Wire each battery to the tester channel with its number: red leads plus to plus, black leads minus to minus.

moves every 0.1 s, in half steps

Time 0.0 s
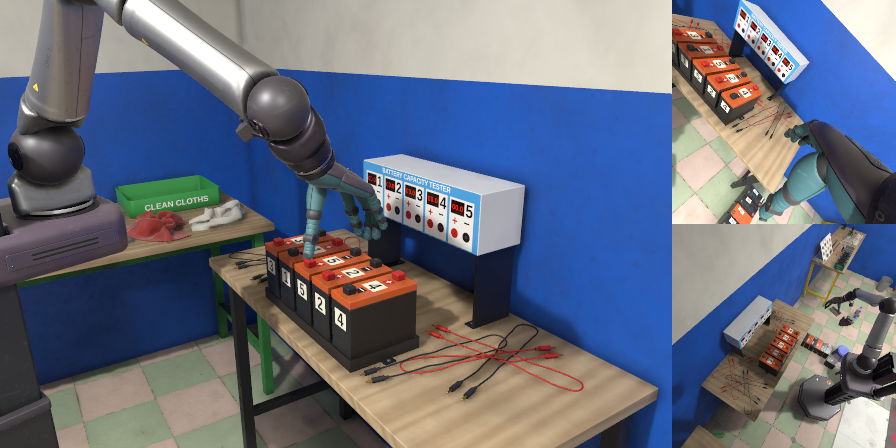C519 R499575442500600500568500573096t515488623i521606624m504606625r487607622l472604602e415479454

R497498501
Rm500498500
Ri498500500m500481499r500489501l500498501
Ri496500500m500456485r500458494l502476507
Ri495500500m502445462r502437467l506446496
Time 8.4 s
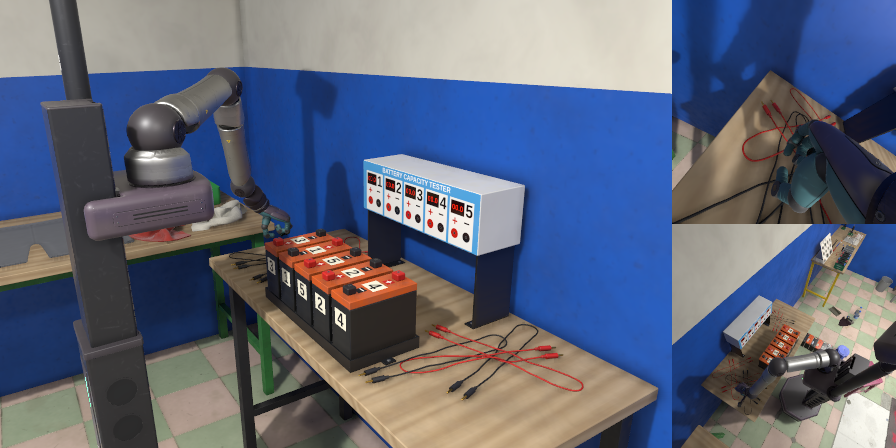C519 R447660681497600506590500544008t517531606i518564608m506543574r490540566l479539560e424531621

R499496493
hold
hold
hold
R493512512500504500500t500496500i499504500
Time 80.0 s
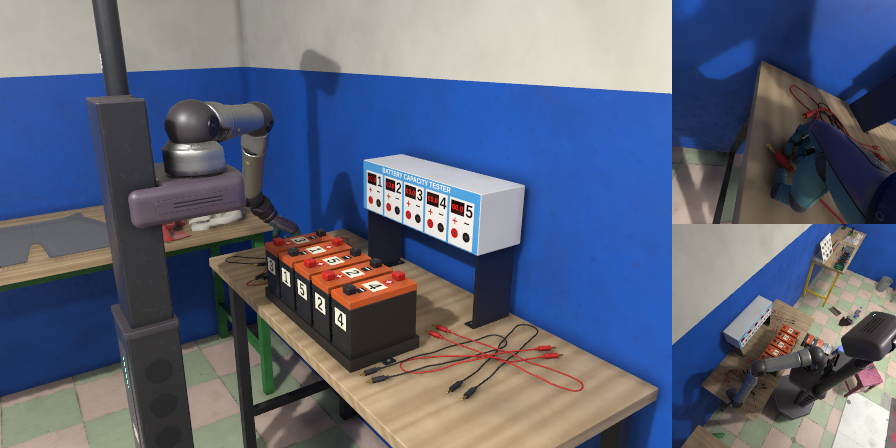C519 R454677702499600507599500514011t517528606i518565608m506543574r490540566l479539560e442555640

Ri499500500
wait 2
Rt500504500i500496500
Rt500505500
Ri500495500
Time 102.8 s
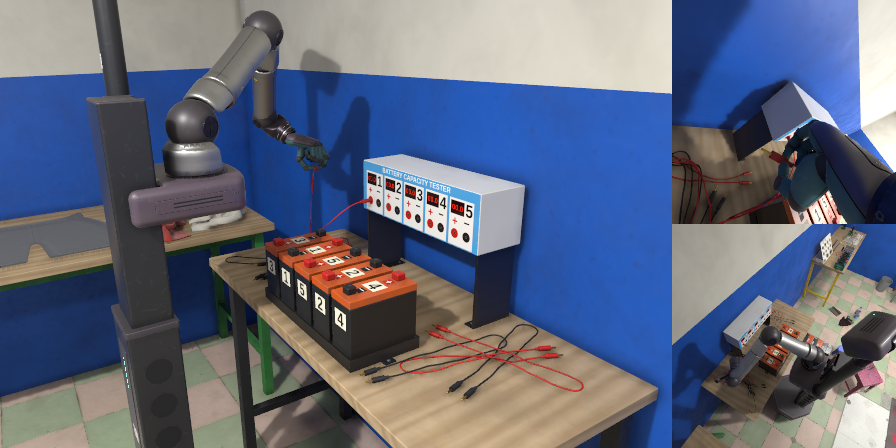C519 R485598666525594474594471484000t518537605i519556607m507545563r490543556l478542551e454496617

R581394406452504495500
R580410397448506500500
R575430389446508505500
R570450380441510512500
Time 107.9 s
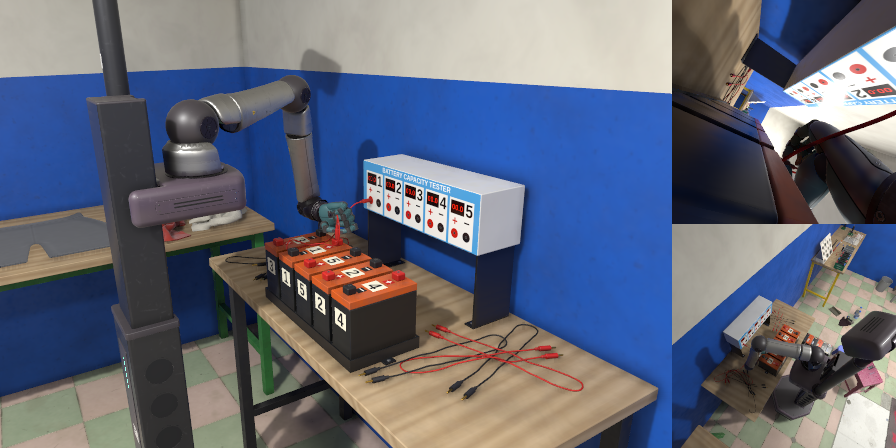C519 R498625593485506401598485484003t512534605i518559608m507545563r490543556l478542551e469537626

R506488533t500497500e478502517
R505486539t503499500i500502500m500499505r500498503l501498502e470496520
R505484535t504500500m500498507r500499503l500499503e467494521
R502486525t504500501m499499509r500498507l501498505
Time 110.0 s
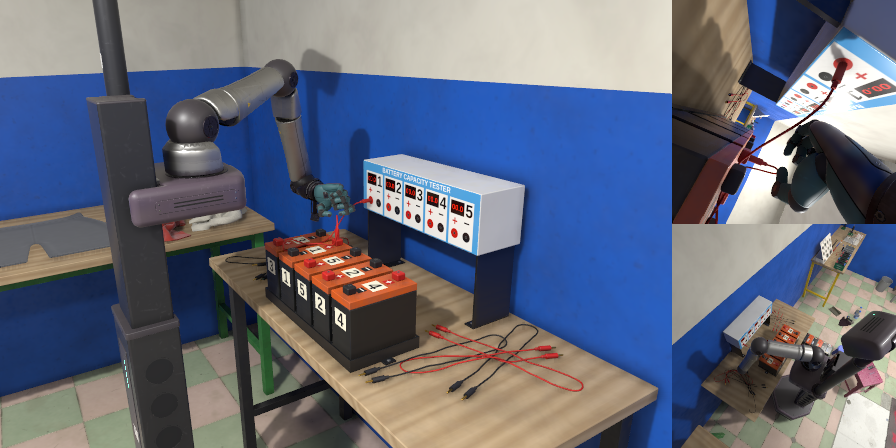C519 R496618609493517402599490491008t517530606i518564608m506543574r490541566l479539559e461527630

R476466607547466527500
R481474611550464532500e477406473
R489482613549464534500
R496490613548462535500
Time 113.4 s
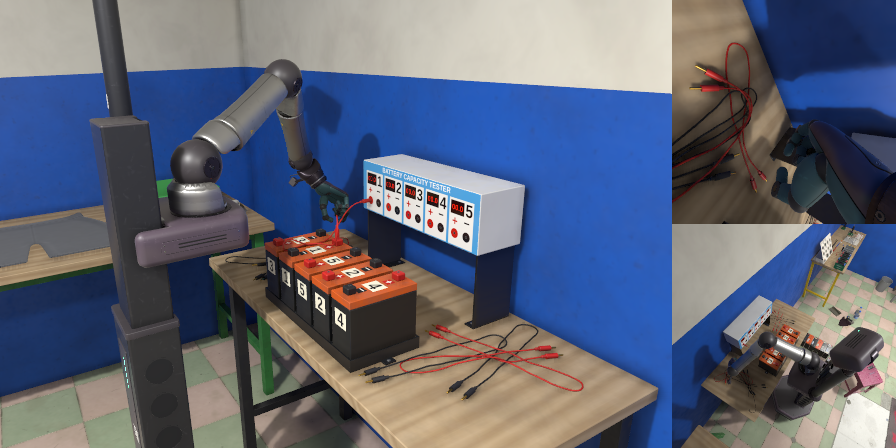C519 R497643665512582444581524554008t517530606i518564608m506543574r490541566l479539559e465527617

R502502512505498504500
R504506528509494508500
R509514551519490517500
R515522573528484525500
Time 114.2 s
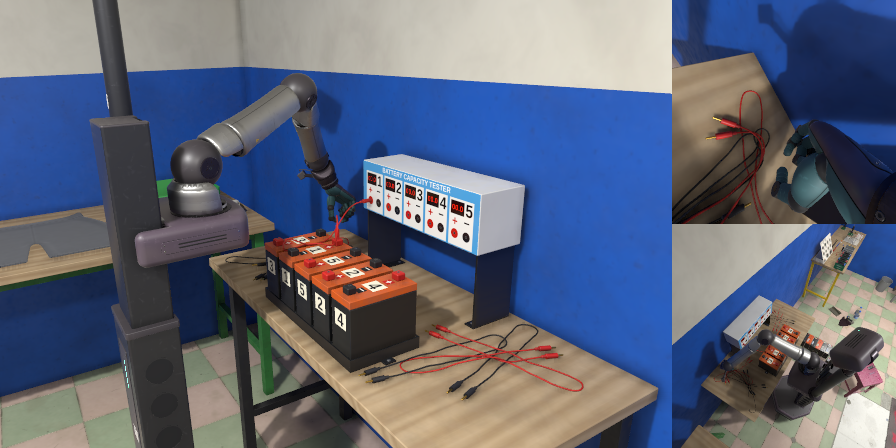C519 R500650686500594466567525570008t517530606i518564608m506543574r490541566l479539559e476537614

R541548619557476515500
R538548610553480507500
R531542587546488504500e518582510
R521536563538494503500
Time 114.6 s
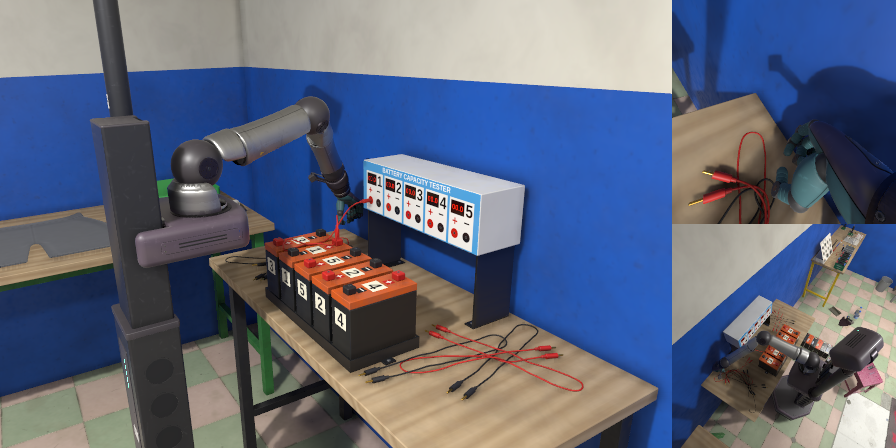C519 R506658705495600492556509582008t517530606i518564608m506543574r490541566l479539559e482552613

R512524538525498502500
R505516519
R501508507508500501500
hold
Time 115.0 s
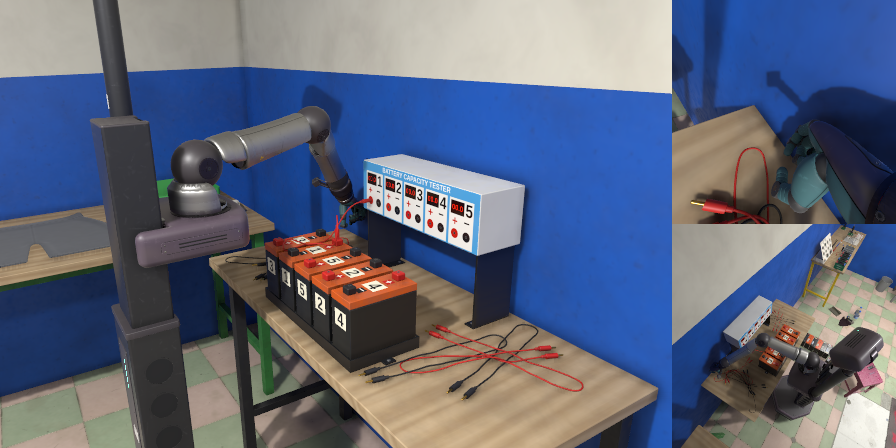C519 R508661710494600503556501583008t517530606i518564608m506543574r490541566l479539559e483557614

hold
hold
hold
R489516515
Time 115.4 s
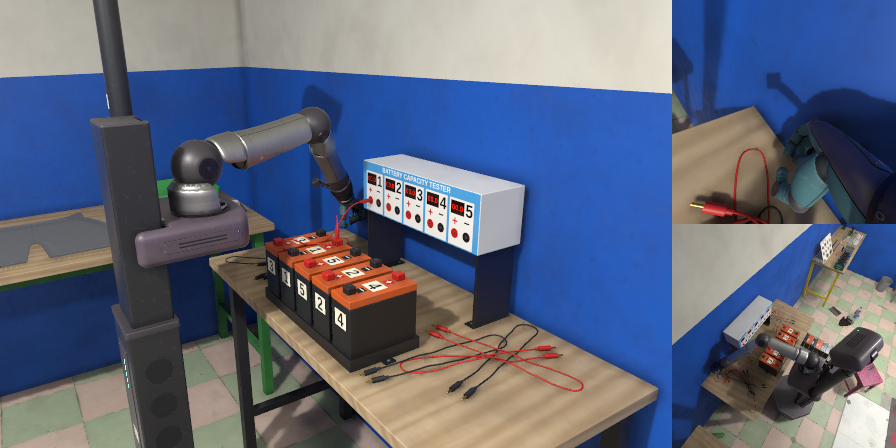C519 R508662711494600504556500583008t517530606i518564608m506543574r490541566l479539559e483557614

R479534535
R470560550
R470574555
R476574542
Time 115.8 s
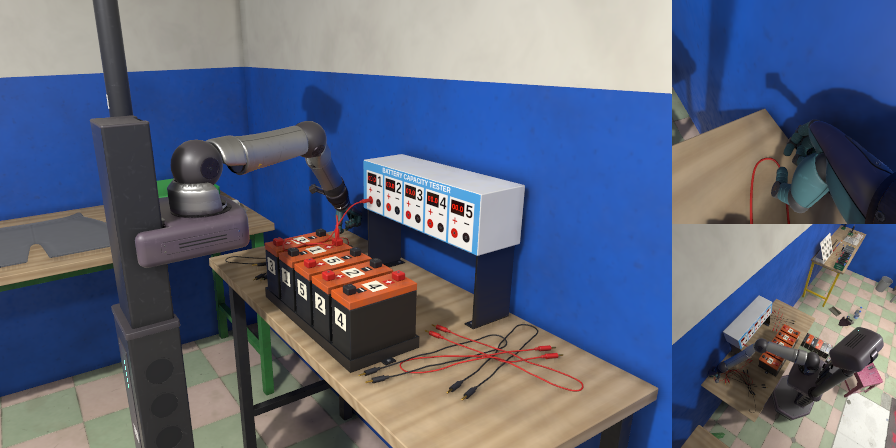C519 R504671718493600503555501583008t517530606i518564608m506543574r490541566l479539559e479567619

R485562524
R493538510
hold
hold
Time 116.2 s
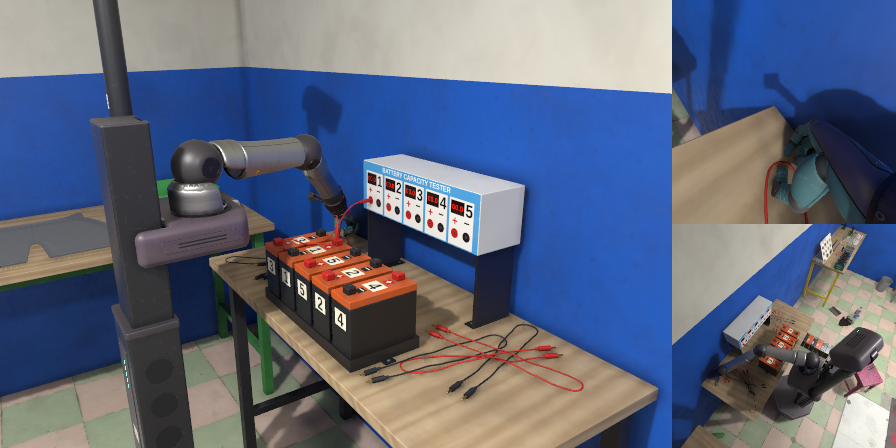C519 R503677721494600504556500583008t517530606i518563607m506543574r490541566l479539559e476576622

hold
hold
Rt501505500i500496501
hold
Rt500504500i500496500
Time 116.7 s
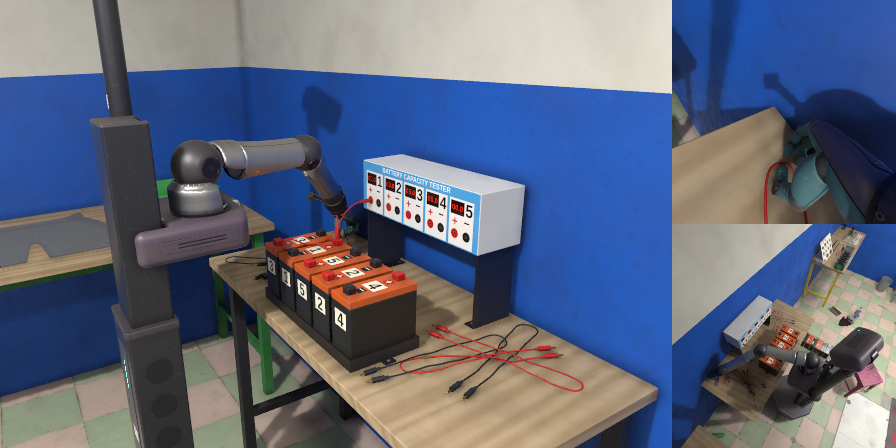C519 R503677721494600504556500583004t518533606i518561608m506543574r490541566l479539559e476577622

R496502494t500502500i501495500
R496500494
Rt500502501i500496501
R498500495t500497501i500496501
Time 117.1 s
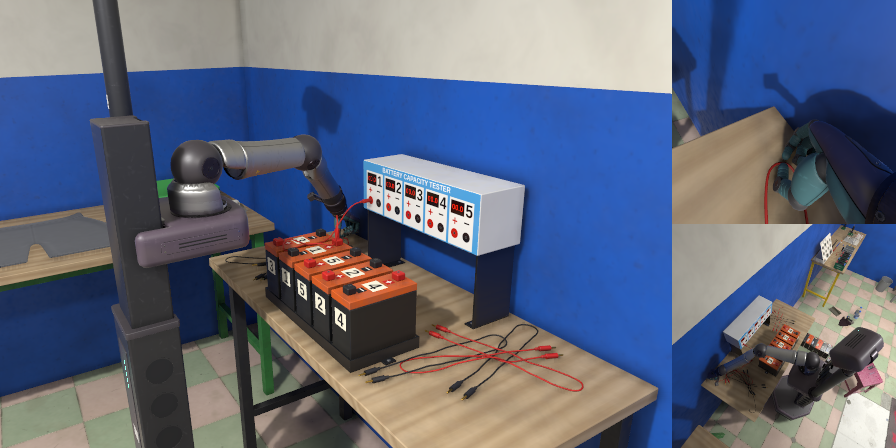C519 R503677721494600504556500583000t518536606i519556607m506543574r490541566l479539559e476576622

Rt500496500i500496500
Rt500499500i500499500
Rt501505498i501497498m500500499r500500498l500500499
Rt501510496i501493496m500500497r500500497l500500497
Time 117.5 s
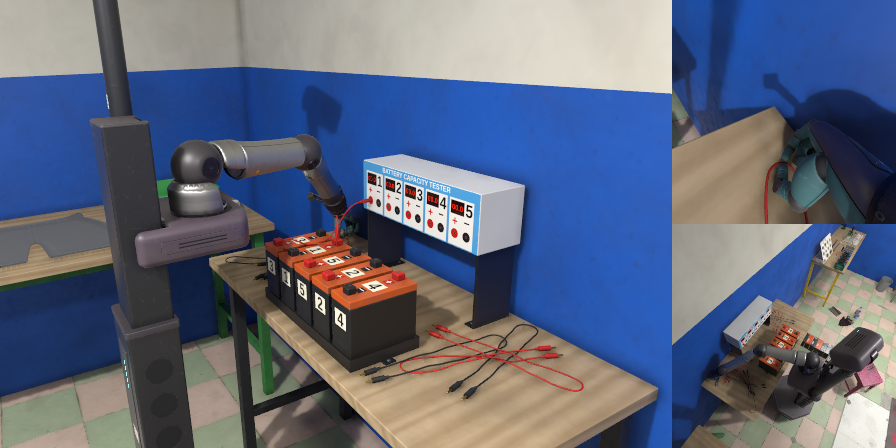C519 R502677721494600504556500583000t518535606i519553607m506543574r490541566l479539559e476576622

Rt501512494i502490494
Rt501510495m500500497r500500497
Rt501510495m500500497r500500497l501501498
Ri502491495m500500497l501501498
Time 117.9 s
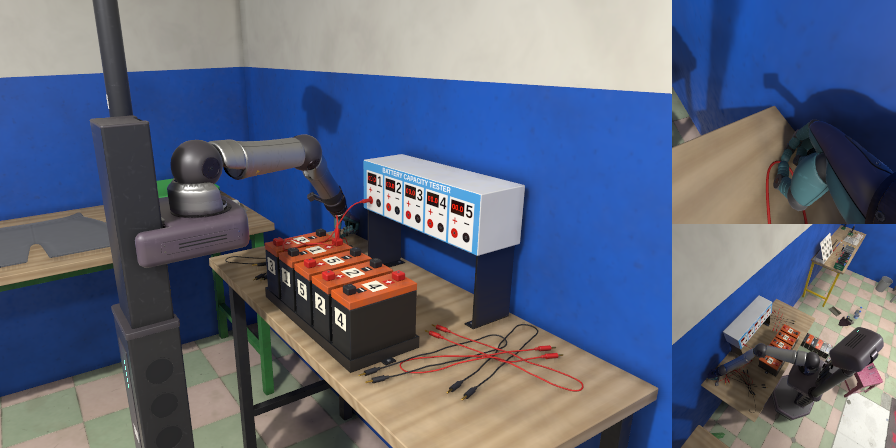C519 R502677721494600504556500583000t518538605i519551606m506543570r490541562l479540556e476576622

Rt501511494m500500497r500500497l501501498
Rm500500497l500500498
Rm500500497r500501497l500500498
Ri502490495m500500497l500500498
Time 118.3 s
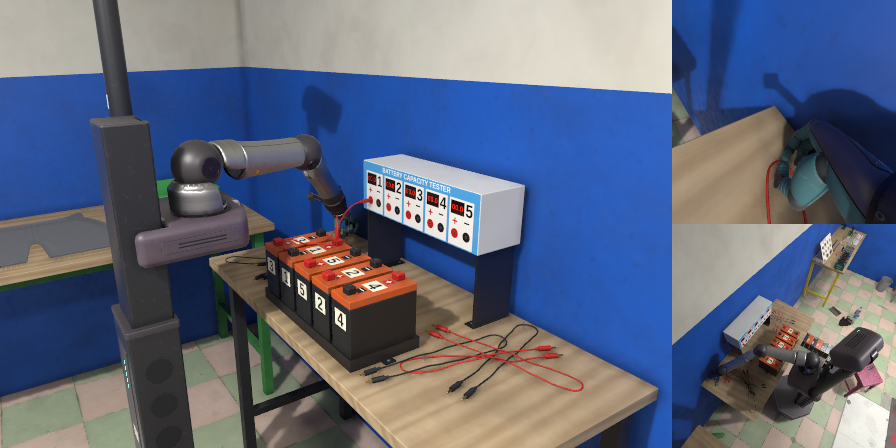C519 R502677721494600504556500583000t518538606i519551607m506543566r490541559l479540553e476576622

R499496497m500500497r500501497l500501498
R499484497m500501498
R499468497501500498500t501512494i502490494r500501498
R499434497502500496500m500501499
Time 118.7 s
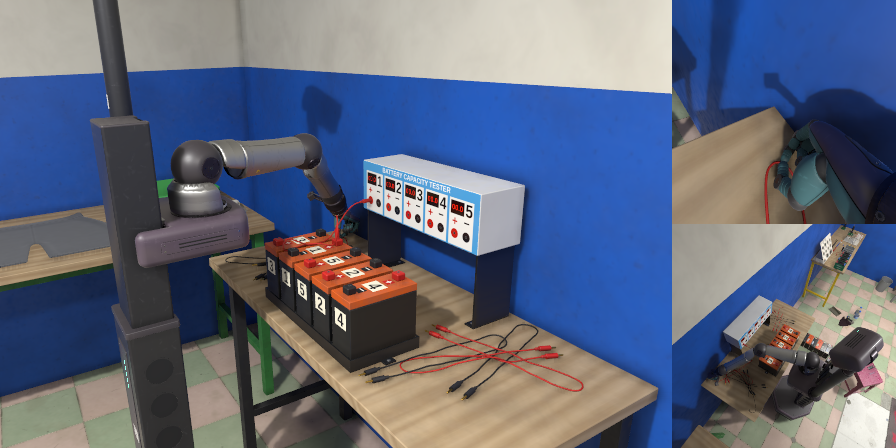C519 R502676721494600504556501583000t518538606i519551607m506544564r490542557l478541551e476575621

R499402497504500495500t501513493i502490493m500501499r500501499
R498370495507500494500i502489493
R498350495508500492500
R498338495511498489500e490362478
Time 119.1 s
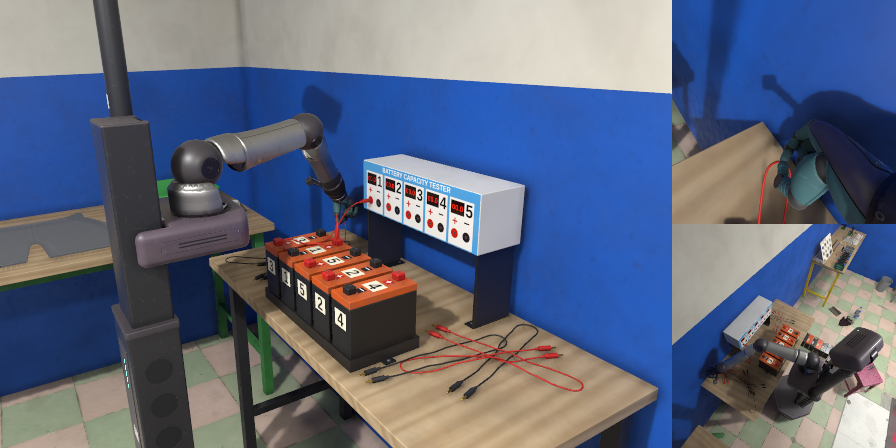C519 R503659721497600507556496583000t518538607i520551608m506545563r490543556l478541551e478559620

R496334494512500488500t501513492
R496334490514500487500
R492334483514500487500
R489334474514500487500
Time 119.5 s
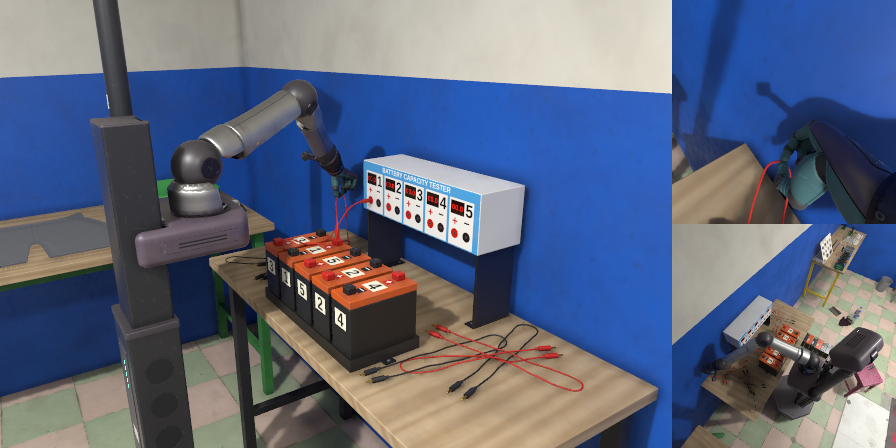C519 R502633720504599514555486583000t518538607i520551608m506545563r490543556l478541551e474537615

R484332465514500487500
R483332458514500487500e447372441
R480334455514500487500e443378435
R481334453513500486500e443390428
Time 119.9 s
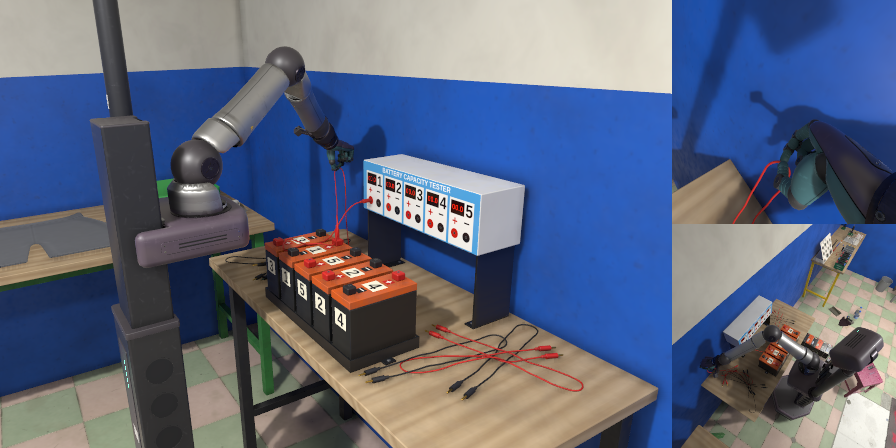C519 R501607715511597522553476581000t518538607i520551608m506545562r490543556l478541551e466516607

R479334452512500488500e448402422
R482334455509500489500
R483334463508500492500
R482334471504498495500
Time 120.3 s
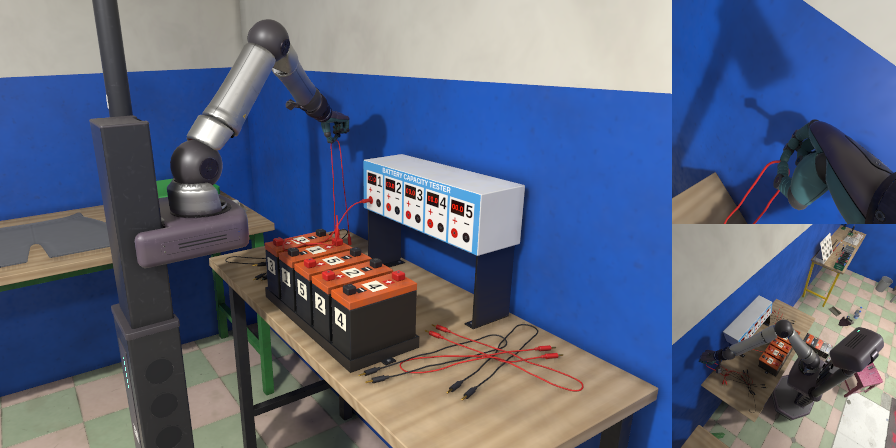C519 R498581709517595528552468579000t518538607i520551608m506545562r490543556l478541551e459502594

R478336480502496496500
R469338487501492498500
R461348490499490497500
R466390492
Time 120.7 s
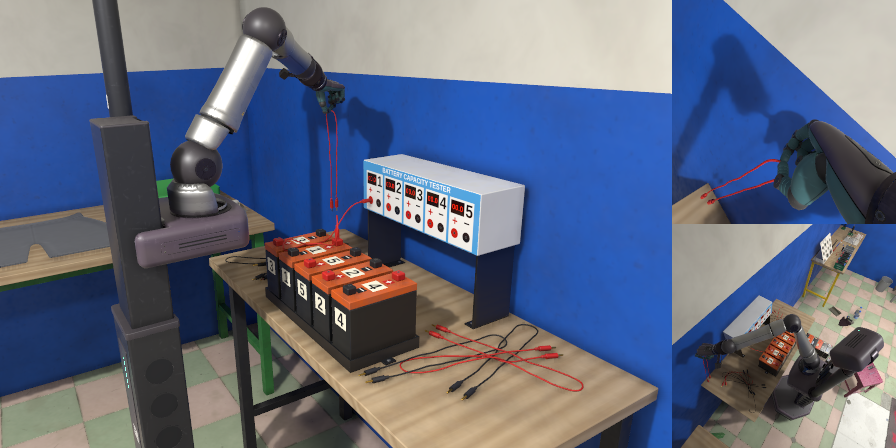C519 R494557707518594529549466580000t518538607i520551608m506545562r490543556l478541551e459497583

hold
R491474496
hold
hold
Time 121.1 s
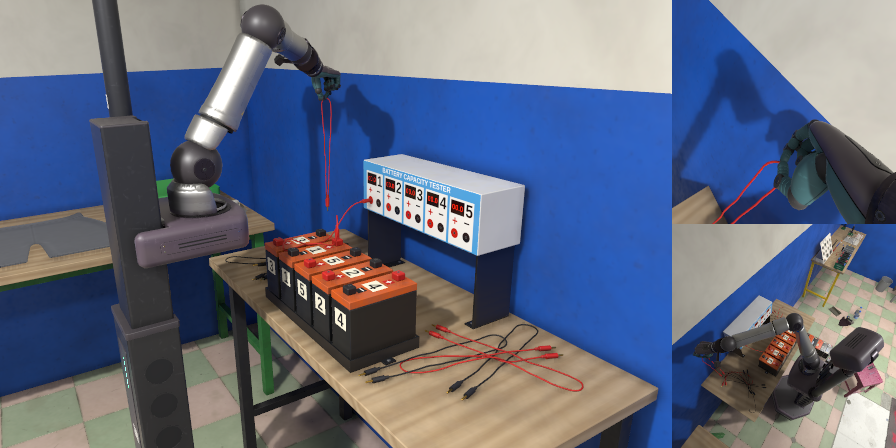C519 R492549707518594529547466581000t518538607i520551608m506545562r490543556l478541551e458496581

hold
hold
hold
hold
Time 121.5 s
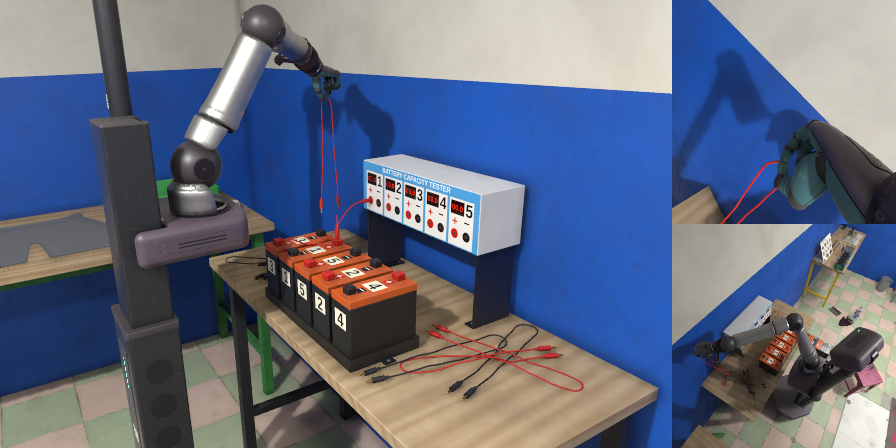C519 R492549707518594529547466581000t518538607i520551608m506545562r490543556l478541551e458496581

hold
hold
hold
hold
